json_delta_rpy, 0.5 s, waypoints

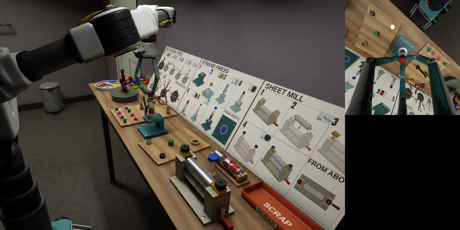R 566 15 189, -1 0 -100, -23 97 0, 17, tips 0 -15 199, 13 7 199, -13 8 199. Base. Camera 305 -928 533, 32 85 -42, 93 -36 0

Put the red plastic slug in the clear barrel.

{"arm": {"position": {"x": -0.4, "y": 0.2, "z": -6.8}, "rotation": {"roll": 0.0, "pitch": -0.1, "yaw": 0.0}, "grip": 0.01, "thumb": {"thumb_x": 0.0, "thumb_y": 9.9, "thumb_z": -3.3}, "index": {"index_x": -14.0, "index_y": -8.0, "index_z": -5.5}, "middle": {"middle_x": 13.6, "middle_y": -8.0, "middle_z": -5.4}}, "base": {"forward": 0.0, "left": 0.1, "turn_left": 0.0}}
